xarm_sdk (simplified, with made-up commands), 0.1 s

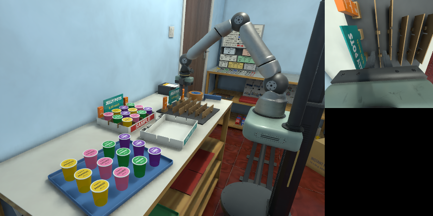R 553 -20 865, -1 0 -100, -100 7 1, 22. Base. Camera 57 1209 1262, 44 -83 -35, -88 -48 4
arm.set_servo_cartesian([552.9, -19.8, 864.6, 179.7, 0.1, -94.2])
arm.set_gripper_position(168)
base.move(0.0, 0.0, 0.0)

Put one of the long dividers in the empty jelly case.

arm.set_servo_cartesian([552.1, -20.1, 858.5, 179.9, 0.1, -94.4])
